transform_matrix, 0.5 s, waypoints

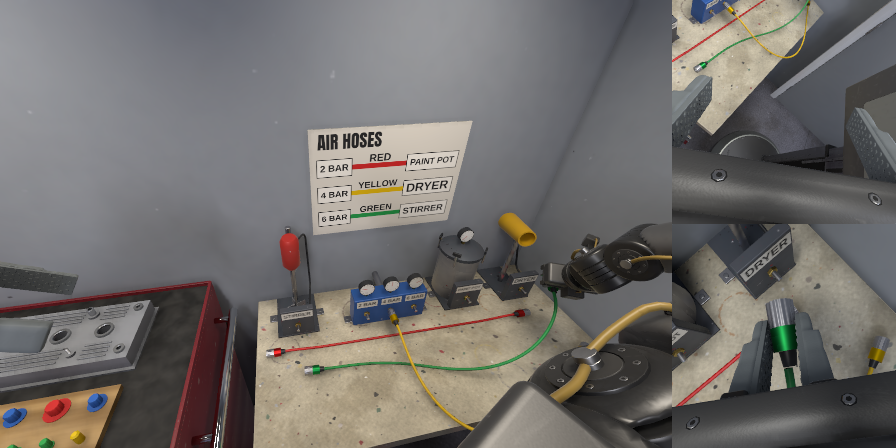R 233 -815 189, 33 -52 -79, -81 -59 4, 20. L 406 57 536, -18 -81 -56, -94 -2 34, 110. Base. Camera 121 -51 735, 68 -48 -56, -58 -82 0
right matrix: 0.482 -0.810 0.335 0.233 -0.623 -0.586 -0.519 -0.815 0.616 0.042 -0.787 0.189; gripper: 0.020
left matrix: 0.286 -0.941 -0.179 0.406 -0.588 -0.025 -0.808 0.057 0.756 0.337 -0.561 0.536; gripper: 0.110
base: 0.000 0.000 0.000

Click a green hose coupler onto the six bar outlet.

right matrix: 0.693 -0.527 0.492 0.328 -0.394 -0.848 -0.355 -0.648 0.604 0.052 -0.795 0.129; gripper: 0.000
left matrix: 0.287 -0.941 -0.180 0.407 -0.588 -0.025 -0.808 0.056 0.756 0.337 -0.561 0.535
